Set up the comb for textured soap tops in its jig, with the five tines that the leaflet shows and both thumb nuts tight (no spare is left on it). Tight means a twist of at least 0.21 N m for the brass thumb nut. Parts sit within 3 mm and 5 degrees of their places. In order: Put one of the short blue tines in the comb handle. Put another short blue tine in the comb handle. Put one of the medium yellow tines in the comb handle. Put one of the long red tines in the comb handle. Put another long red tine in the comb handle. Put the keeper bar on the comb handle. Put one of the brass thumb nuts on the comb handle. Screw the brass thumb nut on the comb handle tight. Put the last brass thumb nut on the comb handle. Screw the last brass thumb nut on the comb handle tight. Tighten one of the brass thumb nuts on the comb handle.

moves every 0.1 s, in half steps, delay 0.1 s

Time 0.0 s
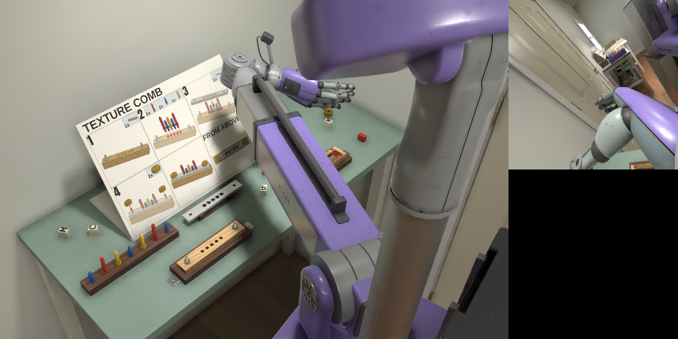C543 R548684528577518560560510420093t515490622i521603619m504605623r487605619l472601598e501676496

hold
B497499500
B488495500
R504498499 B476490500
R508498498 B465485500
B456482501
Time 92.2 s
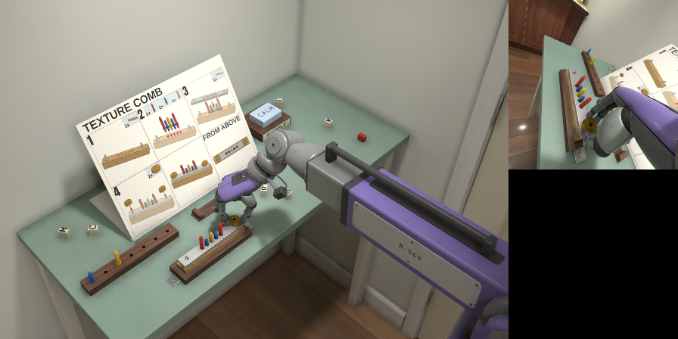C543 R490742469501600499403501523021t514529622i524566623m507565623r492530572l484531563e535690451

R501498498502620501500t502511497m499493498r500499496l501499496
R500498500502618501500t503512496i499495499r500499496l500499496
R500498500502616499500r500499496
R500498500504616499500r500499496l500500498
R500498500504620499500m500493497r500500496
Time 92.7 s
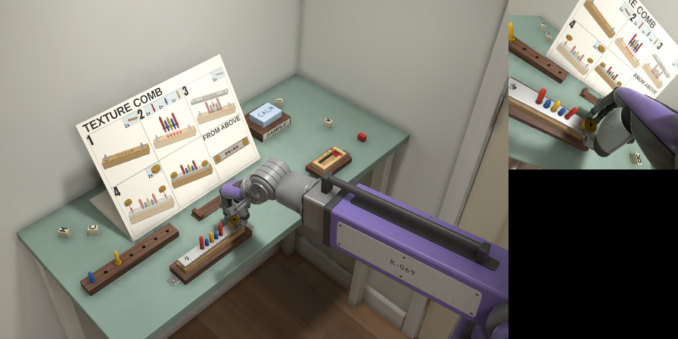C543 R491742469500600499456501590020t514530621i524566622m506564623r492528568l483530558e526690431

R498498501504622499500l500501499
R499498502502612499500
R501498502501572498500r500500497
R501498502501532498500
hold
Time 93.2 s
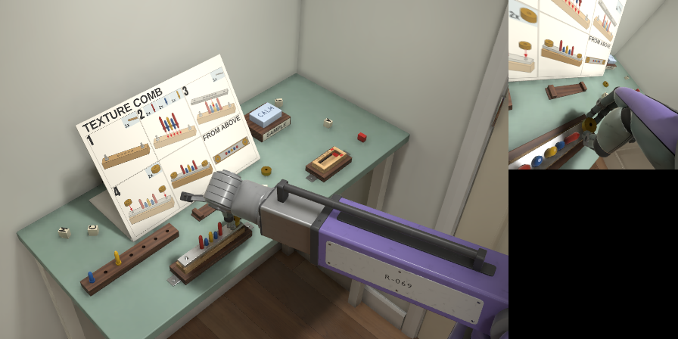C543 R490742469500600500527500596020t514529621i524565622m506564623r492528565l483531557e508690429

Rt503510497i499496499m500494498
Rt503508498i499497499m500495498
Rt501504499i500499500m500498499r500500499
R502498499498498501500t499500500i501500500m499500500r500500501
R502498499498470501500i500501500m500501500r499500500
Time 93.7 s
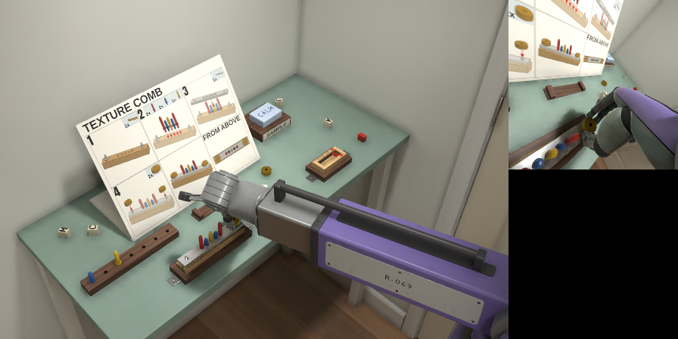C543 R490742469500600500527500596022t514528622i524566623m506565623r492528565l483531557e508690429

R502498499498426501500t500499500r500500499
R502498499500394500500i500501500m501501500r500500499
R504498501501382502500t500499500i500502500m500501500
R504498501501382502500
R502496501501384502500i499500500m500501499
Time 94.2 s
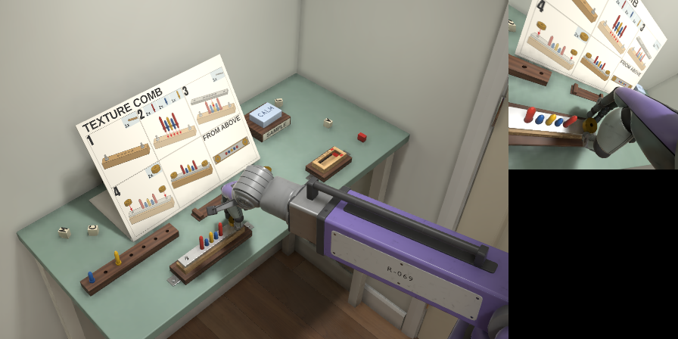C543 R490742469502600499449502586026t514527622i524568622m506567623r492528565l483531557e527690432

R502496501501384502500i500498500
R502496501499382504500m500501500r500500502l500500502
R502498501499380504500i501500500m500502500r500500503
R501498502499380502500m500501500l500500502
R501496502499402502500r500501502l500500502
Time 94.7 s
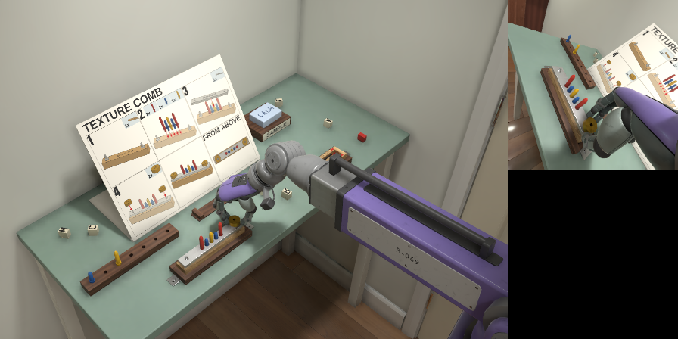C543 R490742469501600502400501506027t514527622i524567623m506569623r492528568l483531558e534690452

R501496502497444503500t501499500i499501500r500501503l500500502
Rr499502506l500500507
Rr499501506l500501508
Ri500501500r499501503l500500506
Rt500502500m501499500r500501504l499501506
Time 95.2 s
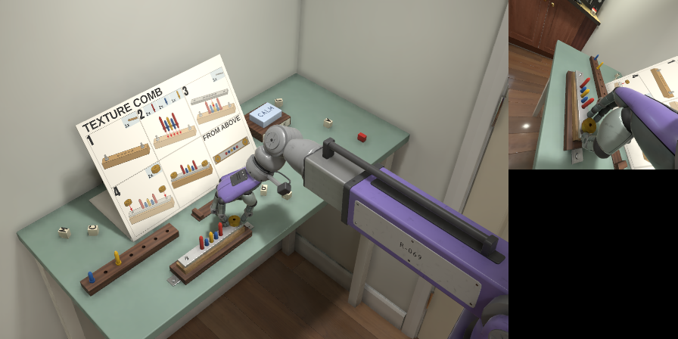C543 R490742469500600501402500481028t515526622i523568623m506569623r491530575l483531566e533690459

Rt500505500i500498500m501496500r500501503
Rm500496500
Rt500499500m500496500
Rt500499500i500498500m499500500
hold
Ri500497501m500501500
Ri500498501
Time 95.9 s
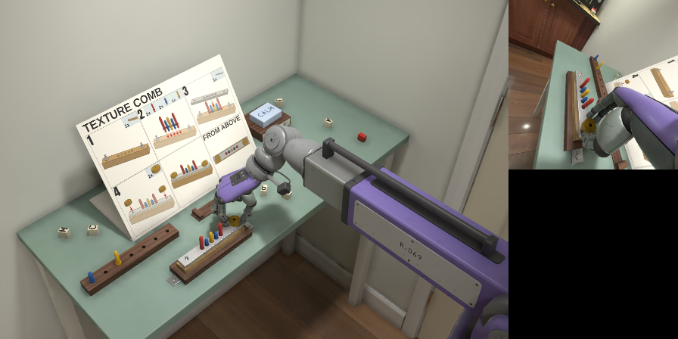C543 R490742469500600500402500481024t515527622i523566623m506566623r491531578l482532570e533690459

Rt501506499i500500499m500498500r500500499l501500500
Rt501507498i500500499m500497499r500499496l501500497
R502498499500508500500i500499499l502499496
R502500499500546500500t500507498i500496499m500495499r500499496
R502500499500588500500t501508498i499495499r500499496l501499496
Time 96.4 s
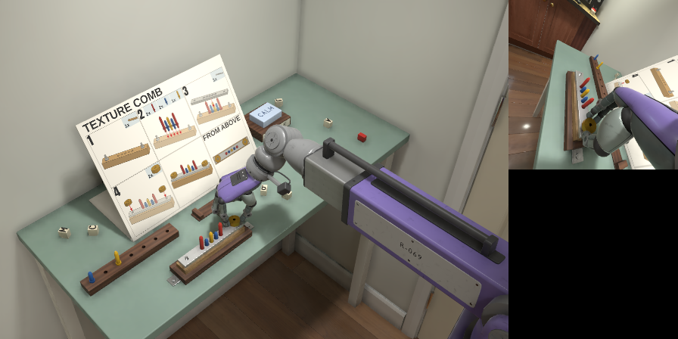C543 R490742469500600500400500492022t515529622i524566623m506565623r492530575l483531566e534690456

R502498499500612500500t501509498m500495499r500499496l501499496
R502498499502618499500t502510497i499495499m500494498r500499496l501500496
R500498500502618499500t502511497i499494499r500499496l501500496
R499498498502616499500t502512497m500493498r500499496
R499498498502618499500r500499496l501500497
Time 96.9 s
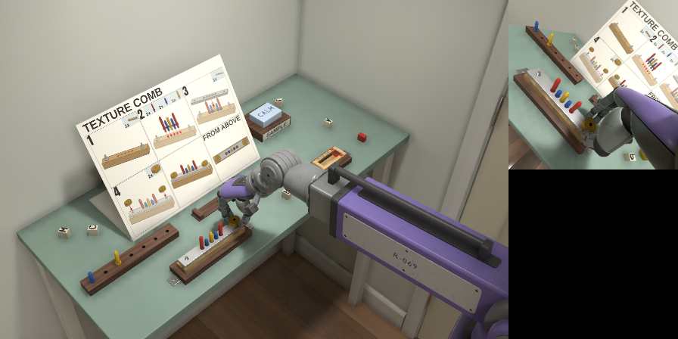C543 R490742469501600498429502570021t514529622i524565623m506565623r492529570l483530561e530689435

R500498500504620499500r500499496
R501498502504620499500m499492497r500500496l500501498
R501498502504616499500
R501498502503582497500
R500498500501538498500t502513496m500494498r500500497
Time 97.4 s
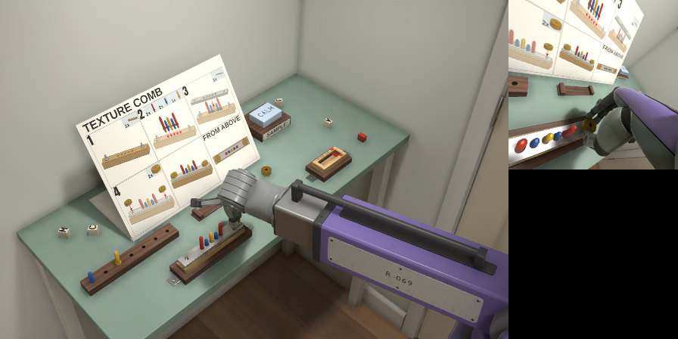C543 R490742469500600500522500598020t514529622i524565623m506564623r492528565l483531557e510690428

hold
Rt502511497i499495499m500495498
Rm500494498
Rt501506499i500497500m500497499r500500499
Rt500501500i500499500m500499500r500500501
R501500502500478500500t500499500i500501500m500501500r500500501
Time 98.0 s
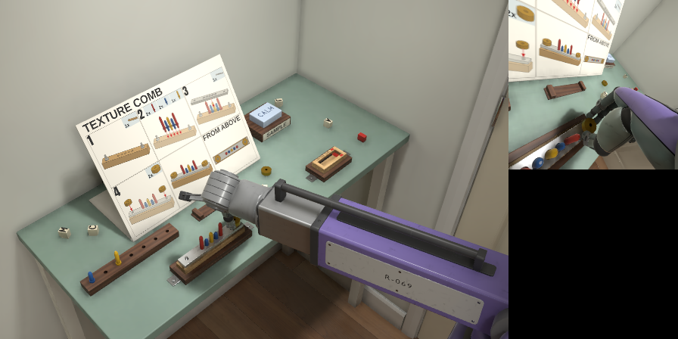C543 R490742469500600500526500597021t514529622i524566623m506565623r492528564l483531557e508690429

R501500502500436500500r500500499
R502500499500400500500i500501500m500501500r500500499
R504498499501384502500t500499500i500502500m500501500
R504498501501382502500t500497500i500503500m500503500
R502496501501382502500
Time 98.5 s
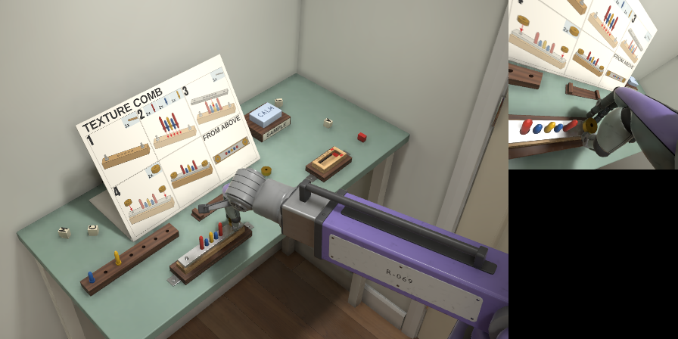C543 R490742469501600499462501592025t514527622i524567623m506567624r492528565l483531557e526690431

R502496501501384502500i500501500
R503496503499384504500t500500499r500500503l500499505
R503498503497382505500r499502506l500499507
R501496502497380503500r499502507l500500506
R501496502499396502500m501500499r499501505l500501504
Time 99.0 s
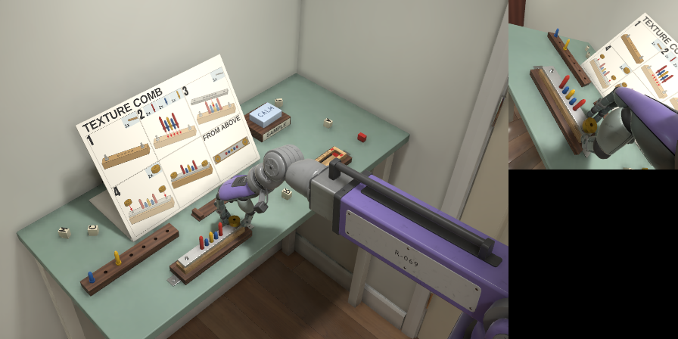C543 R490742469501600501402501519029t514525622i524569623m506569624r492529570l483530562e535690451

R501496502499436502500r500501503
Rr500501503l500501502
Rt501500500r500501503l500501502
Rr500501504l500501506
Ri500498500
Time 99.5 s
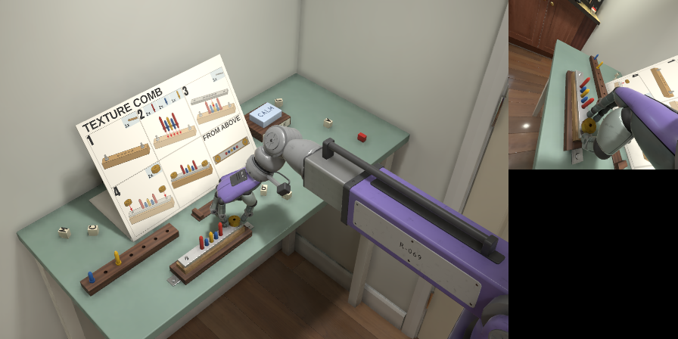C543 R490742469500600501402500482029t515525622i524569623m507569623r492531576l482532566e533690459

Rt500504500i500494499m500496500
Ri500494499
Rt500504500i500495499m500496500
Rt500499500i500501500m500496500
Rm500495500
Rt500503499i499500500m500499500
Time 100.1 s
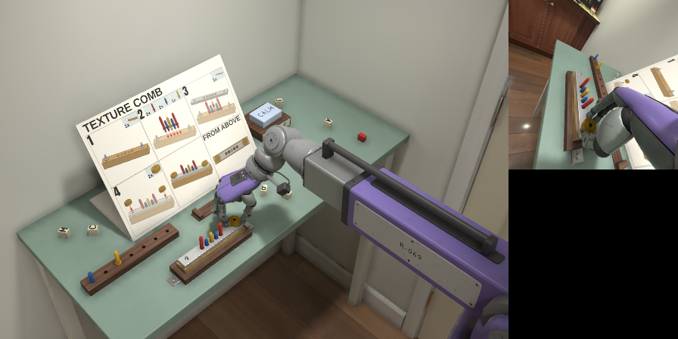C543 R490742469500600500402500482024t515526622i524566623m507564623r492532578l482532570e533690459

Rt501509498i499497499m499498498r500499496l500500498
R502498499500502500500t500506499i499498500m499499499l501499496
R502500499500536500500t500506499i500498500m500497499r500499496
R502500499500580500500t501506499i500497500r500499496l501499496
R501500498500610500500t501508498i500496499m500496498r500499496l501499496
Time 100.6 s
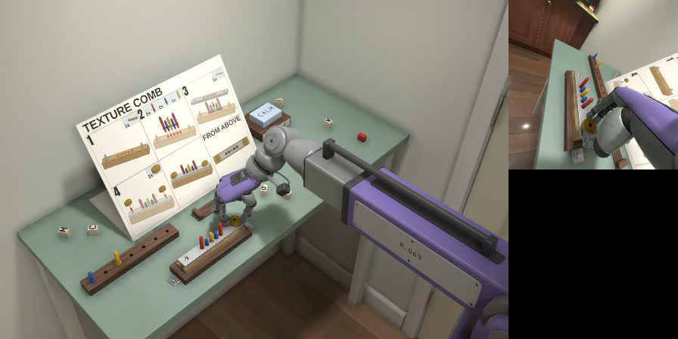C543 R490742469501600500400501505022t514528622i524566623m506565623r492530574l483531566e534690453

R501498498502620499500t502508498m500495498r500499496l501500496
R501498498502620501500t503510497i499495499r500499496l501500496
R499498498502616501500t503511497m500494498r500499496l501500497
R499498498502616501500r500499496l501500497
R498498501502620499500i499494499r500499496
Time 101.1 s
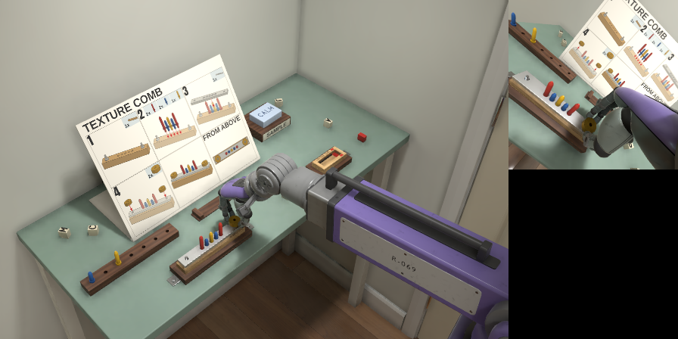C543 R491742469500600498449501586021t513529621i524565623m506564622r492529568l484531559e528690433

R498498501504622499500t504510497r500500496l500500498
R498498501503620497500
R498498501503588497500
R498498501501546498500r500500497
R500498500
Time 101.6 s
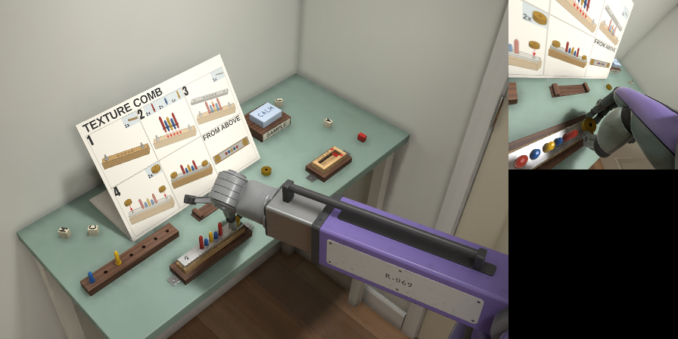C543 R490742469500600500526500597021t514529621i524565623m506564622r492529565l483531557e508690429

hold
Rt504509498m500495499
Rt502505499i499497499m500497499
Rt500501500i500499500m500499500r500500499
R499498498501486502500t500499500i500501500m500500499r500500501
R499500498501444502500m500500499r500500501
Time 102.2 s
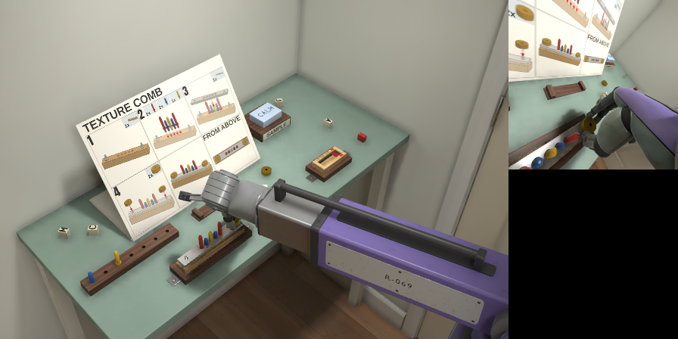C543 R490742469501600500526500597023t514528622i524566623m507565623r493528564l483531557e509690428

R502500499500406500500t500499500i500501500m500500499r500500499
R502498499500386500500t500499500m500500499r500500499
R502498499501380502500t500498500i500502500m500501500
R502498501501382502500m500501500
R504496501501384502500t500499500
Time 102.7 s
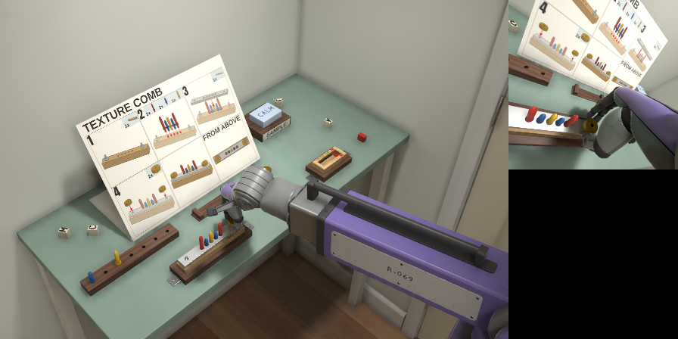C543 R490743469501600500448501585027t514526622i524568623m506568622r493528565l483530557e529690433

R503496503499384502500t500501500
R503496503499382502500t501500500i500501500m500501500r499501504l500499504
R501498502499380502500r499501506l499501508
R501496502497388505500l500501507
R501496502497428503500r500501503l500501504
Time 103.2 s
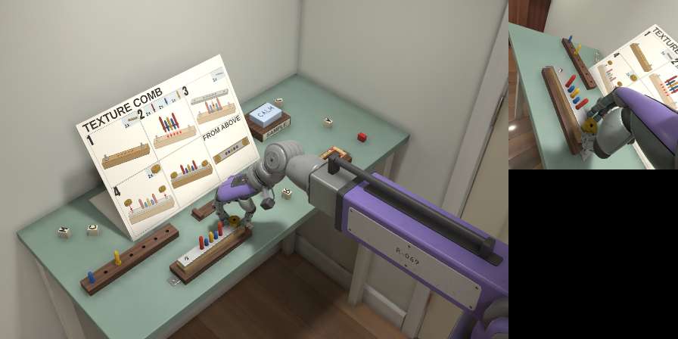C543 R490742469501600501400501504028t515526622i524570623m506569622r492529570l482530562e534690454

R502496501497468503500r500501503l500501502
Rr500501503l500501502
Rl500501502
R502500499500500500500i500499500m500501500r499501504l500501506
Rt500503500i500495500m500497500
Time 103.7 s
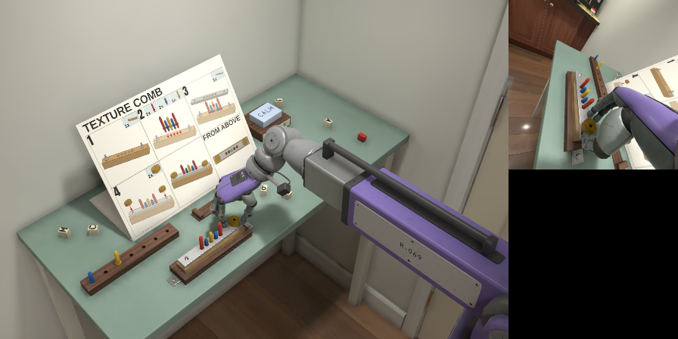C543 R490742469500600500402500482029t515526622i524570623m506569622r492531575l482532566e533690459

Rt500504500i500494500m500496500
Rt500504500i500494499
Rt500499500i500494499m500496500
Rt500502500i500498500m500499500
Rt501507498i499496499m500498499r500499498l501500499
Rt501513496i499495499m500497498r500499496l501499496
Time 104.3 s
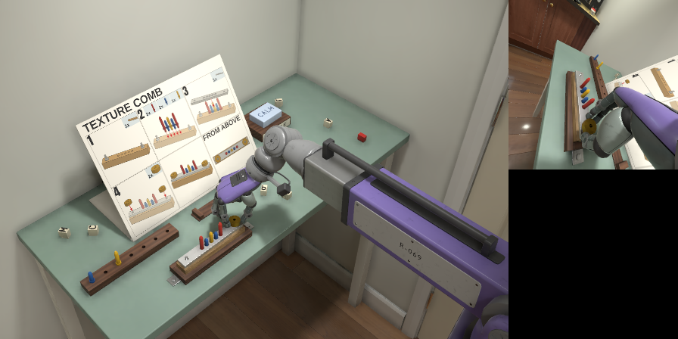C543 R490742469500600500402500482023t515527622i524564623m506565623r491531578l482532570e533690459

Rt501513496i499494499m500496498l502499496
R500498500500528500500i499493499m500495499r500499496l502499496
R500498500499572498500r500499496l502500496
R502500499499606498500r500499496l501499496
R502500499502618499500m499495498r500499496l501499496
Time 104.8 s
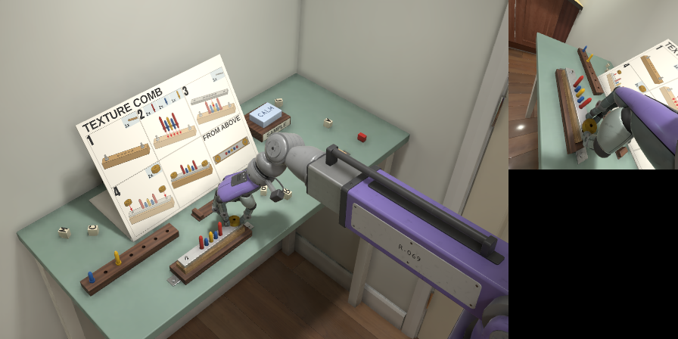C543 R490742469501600499402501521021t514528621i524563623m507565623r491530573l484531563e535690449

R502498499502618501500t503512497r500499496l500500497
R502498499502616501500r500499496l500500498
R500498500502618499500t504512497r500499496l500500498
R500498500504620499500r500500496l500500498
R500498500504622499500r500500496
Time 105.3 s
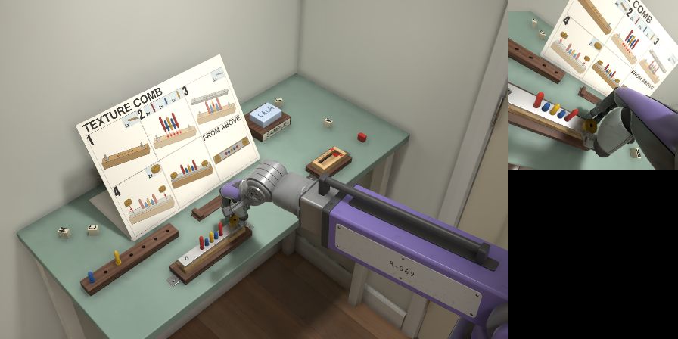C543 R490742469500600499473501596020t514529622i524563623m506565622r492529567l483530558e524690431

R500498500504622499500
R500498500501596498500r500500496l500501500
R500498500501554498500
hold
hold
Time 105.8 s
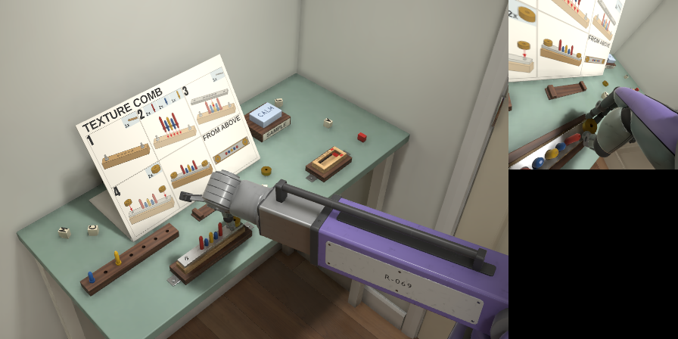C543 R490742469500600500527500596020t514529622i524563623m506565622r492529564l483531556e508690429

hold
R502498499t502506498i499497499m500498499r500500499
R502498499500490500500t500499500i500499500m500499500r500500501l500499500
R502498499500454500500i500501500m500501500r499500500l500499500
R504498499499412498500r500500499l500501500
R504498499500388500500t500499500i500501500m500501500r500500499l500501500
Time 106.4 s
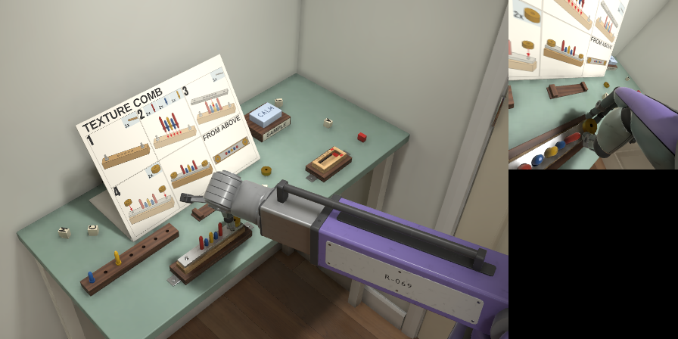C543 R490742469501600500508500600023t514527622i525565623m506566623r491528565l482530556e515690428

R504498499501380502500m500501500
R504498499501382502500t500497500i500503500m500503500
R502496501501384502500t500498500i500503500
R502496501499384502500t500499500i500502500
R503496503499380502500i500503500r500500503l501499504
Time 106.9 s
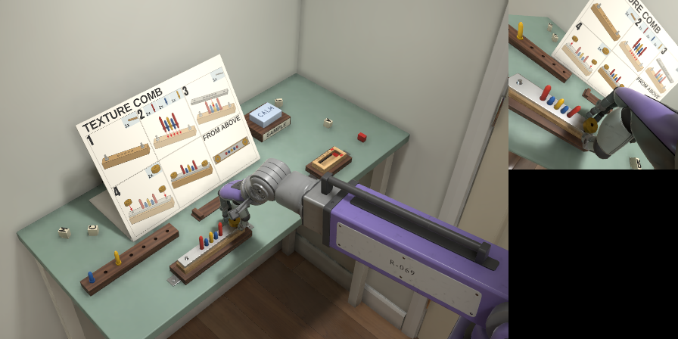C543 R490742469502600500416502554029t514525622i525568624m506570623r492528565l482531556e533690439

R503498503499380504500t501500500i499502499r500499506l500500509
R501496502497384505500r500502509l500499509
R501496502497420503500i499500500l500501508
R501496502499462502500r500501503
R502498499498490501500r500501503l500502504
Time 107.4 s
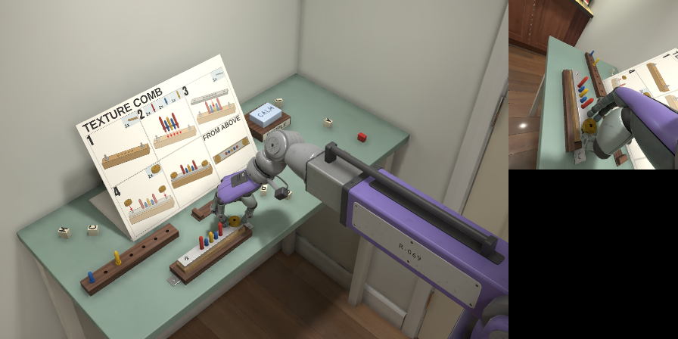C543 R490742469500600501401500483030t515525622i523570623m506570623r492530574l482531566e533690458

Rr500501503l500501502
Rl500501502
Rt500503500i500494500m501497500l500500502
Rt500505500i500492499m501495500
Ri500492499
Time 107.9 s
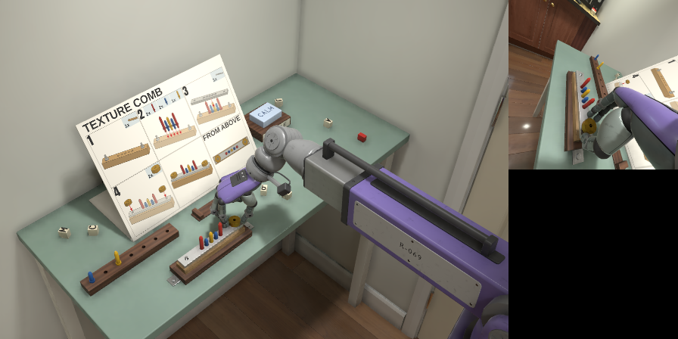C543 R490742469500600500402500481026t515526622i523567623m506568623r492531578l482532570e533690459

Rt500499500i500498500m500495500
Rt500501500m499500500
Rt501506498i500497499m499498499r500500499
Rt502512497i499494499m500496498r500499496l501500497
Rl502499496
R502500499500520500500t501511497m500495498r500499496
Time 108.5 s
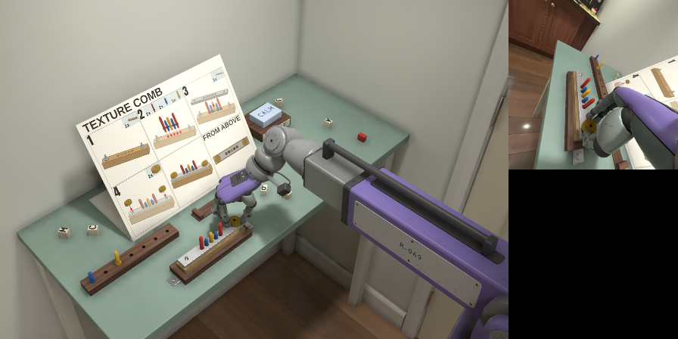C543 R490742469500600500402500482021t515528622i524564623m506565623r492530575l483531567e533690459

R502500499500564500500t501508498m500496499r500499496l502499496
R502500499500600500500r500499496l501499496
R502500499502618499500t501510498r500499496l501499496
R502500499502618499500t502511497i499494499m500495498r500499496l501500497
R502498499502618499500t502512497i499493499m499494498r500499496l501500497
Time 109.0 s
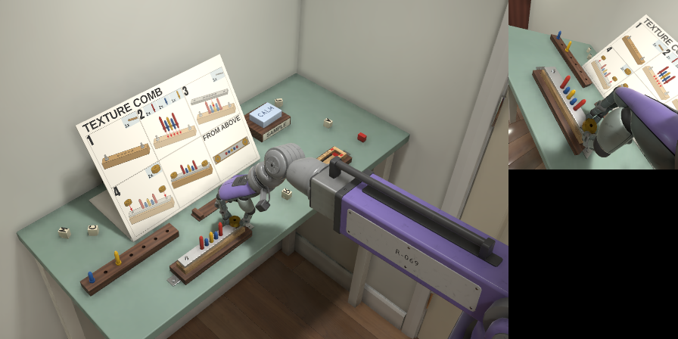C543 R490742469501600499416501554021t514529622i524564623m507565623r492529570l484530561e534690440

R500500500502616499500r500499496
R500500500504618499500r500499496l500500498
R500500500504620499500m500494498r500500496
R500498500504622499500
R502498499502604499500l500501499
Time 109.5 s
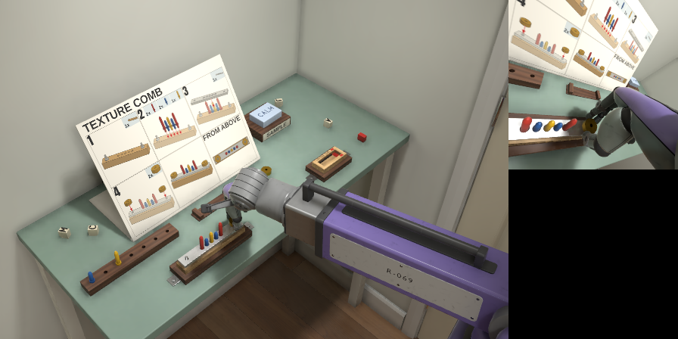C543 R490742469500600500508500600020t514529622i524564623m506565623r493528566l483530558e516690428

R502498499501564498500
Rt503512496r499501498
hold
hold
Rt501507498i499496499m500496499r500500499
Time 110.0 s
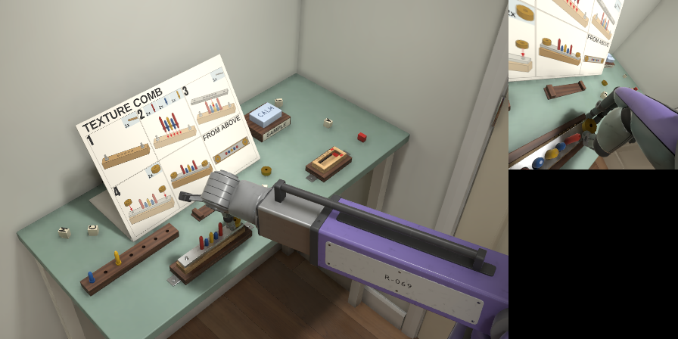C543 R490742469501600500526500596020t514529622i524564623m506565623r492529564l483531557e508690428

R502500501500490500500t500501500i500499500m500499500r500499500
R502500501500454500500t500499500i500501500m500501500
R502500499498412501500
R504500499499388502500t500499500i500501500m500501500
R504498499501380502500i500501500m500501500r500501500
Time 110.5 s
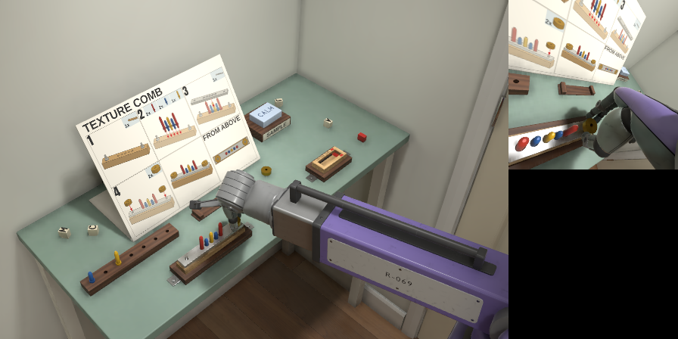C543 R490743469501600499479501598024t514527622i524566623m506567623r492528565l483531557e520690429

R504496501501382504500t500497500i500503500m500504500
R502496501501386504500t500498500i500504500
R502496501501384502500
R501498504501382502500i500503500m500499500r500500503l500500505
R501498504499380502500i500501500m500499500r500499506
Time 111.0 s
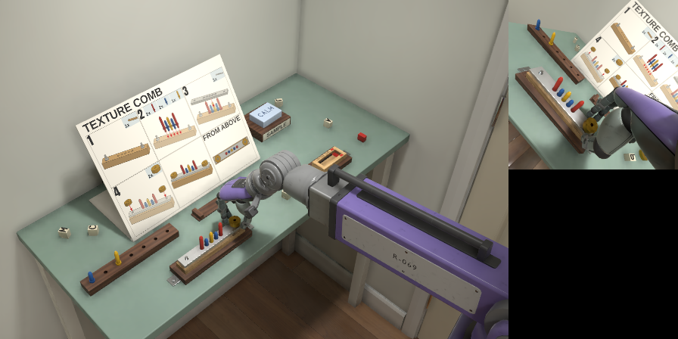C543 R490743469502600501407502537030t514525622i524570623m506570623r492529566l483531558e534690444

R501496502497384503500r499502509l500501509
R501496502497418503500t501501500l500501506
R501496502497462503500i500499500r499502505l500500503
Rr500501503l500500502
Rl500501502
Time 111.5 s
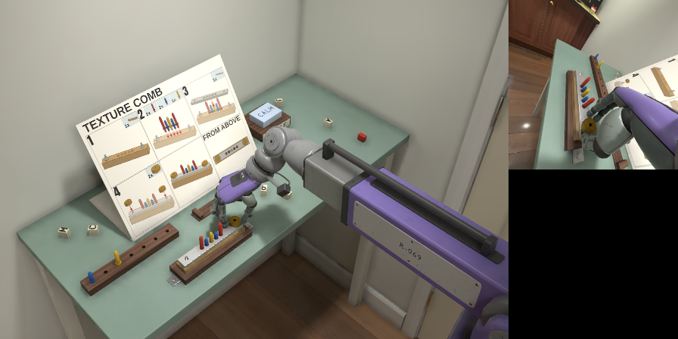C543 R490742469500600500402500482029t515526622i524570623m506570623r491531576l483531566e533690459

Rl500501505
Rt500503500i500493499m500496500r500500501
Rt500505500i500491499m500495500
Rt500505500m500494500
Rt500500499i499500500m500494500
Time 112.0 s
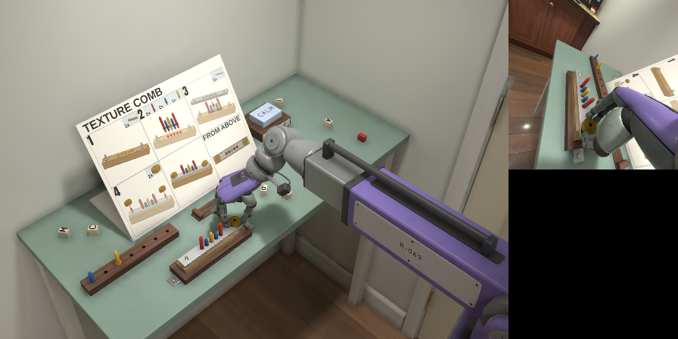C543 R490742469500600500402500482023t515527623i525565623m506565623r491531579l482532570e533690459

Rt500503499i499498499m500499499
Rt501508498i499495499m500498498r500500498l500500499
Rt501511497i499494499m500496498r500499496l501499497
Rl501499496
R502498499500520500500i499494499r500499496l502499496
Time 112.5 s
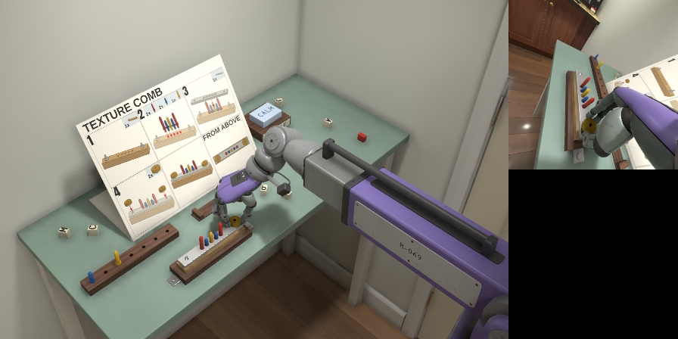C543 R490742469500600500402500482021t515528622i524565623m506564623r492531576l483531567e533690459

R502500499500562500500t501509498r500499496l501499496
R502500499502598499500r500499496l501499496
R502498499502618499500t502511497i499494499m500495498r500499496l501500496
R501498498502618499500t502512497i499493499m500494498r500499496l501500497
R501498498502618501500t503513496i499492498r500499496l501500498
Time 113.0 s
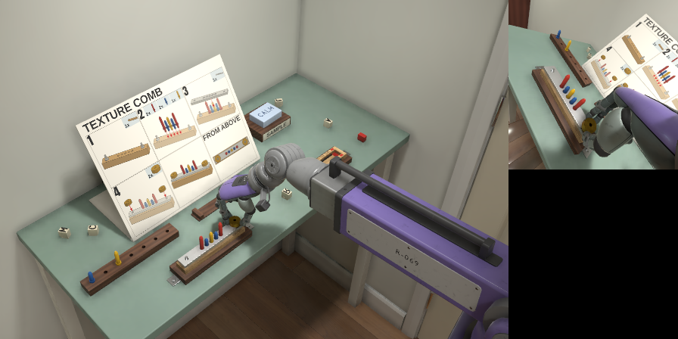C543 R490743469501600499416501554021t514529622i524564623m506565623r492529571l484530561e534690441

R501500498502616501500r500499496l500500498
R500500500502618499500r500499496
R500498500501620498500m500493497r500500496l500501499
R500498500503622497500
R500498500504606499500
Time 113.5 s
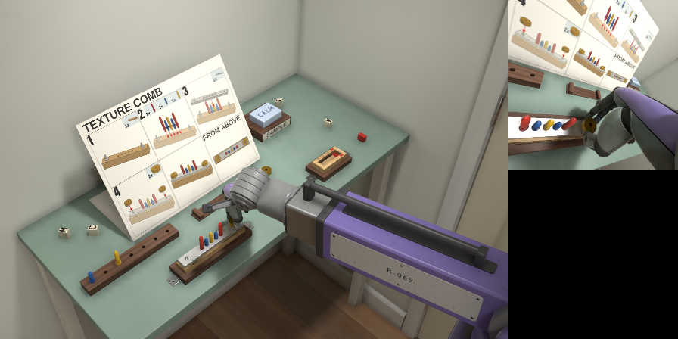C543 R491743469500600499499501600021t514529622i525564623m507564623r492528566l483531558e516690428

R500498500504562499500r500500497l500500499
R500498500501524498500
hold
Rt504509498i498494499m499495499r500501498
Rt504507498i498495499m499496499l500500501
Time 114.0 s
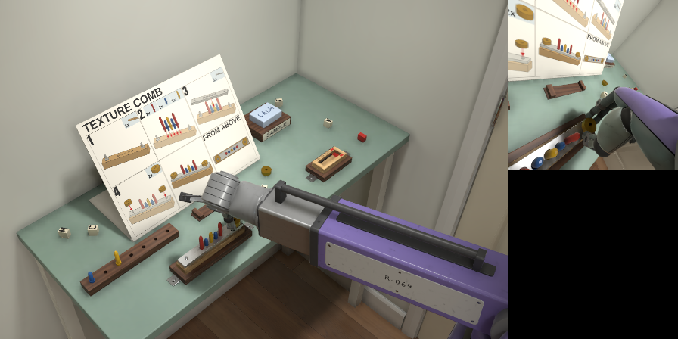C543 R490743469500600500526500596021t514529622i525565623m506565623r492529564l483531556e508690428

R501498502498500501500t501503499i499498499m500498499r500500499
R501496502498496501500t499500500i501500500m501500500r500499501l501500500
R501496502498462501500t499500500m501501500l501500500
R502498499498420501500t500500499i500501500
R504498499500390500500t500499500i500501500m500501500
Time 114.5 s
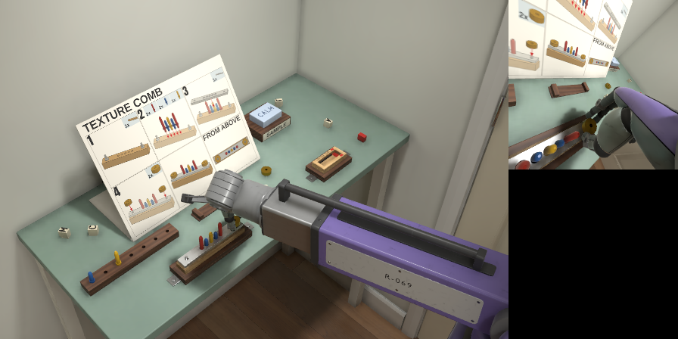C543 R490742469501600499503501600024t514527622i525566623m507566623r492528565l483531556e514690429

R504498499501380502500t500498500i500503500m500502499
R502498501501380502500t500498500m500502499
R502498501501382502500m500502499
R502498501499380504500m500501500
R502496501499380504500t501500500i499501500r500500503l500500506
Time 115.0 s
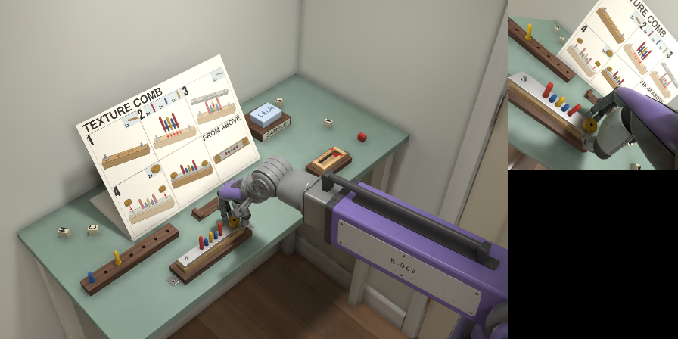C543 R490743469503600500417502556029t514525622i525568623m507569622r492528565l483531556e533690439

R503496503499380504500r499502507l499500505
R501496502499382502500r499502507l499501509
R501498502497414503500r499501505l500501505
R501498502497458503500r500501503
Rr500501503l500501502
